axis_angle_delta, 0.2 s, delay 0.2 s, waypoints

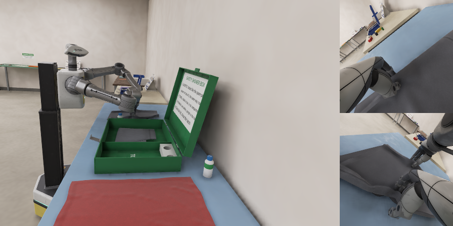R 520 -58 24, -1 -12 -99, 8 99 -12, 54, tips 13 17 135, 25 85 135, 7 87 135, -11 86 131. L 568 152 24, -1 -8 -100, -20 -98 8, 0, tips 19 -50 130, 20 -66 135, 6 -65 134, -11 -61 132. Base. Camera 147 -1758 557, 38 89 -26, 92 -37 8

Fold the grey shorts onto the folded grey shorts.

right position: 0.2 0.4 0.0; rotation: 0.97 -0.23 0.00 1.5; gripper: 5.5; thumb: 0.0 -0.1 0.0; index: 0.0 0.1 0.0; middle: -0.1 0.1 0.0; ring: 0.0 0.0 0.0
left position: 0.0 0.0 0.0; rotation: 0.91 -0.41 0.01 0.8; thumb: 0.3 -2.9 -1.8; index: 0.2 2.6 -1.1; middle: 0.0 1.0 -0.5; ring: 0.0 0.0 0.0
base: 0.0 0.0 0.0
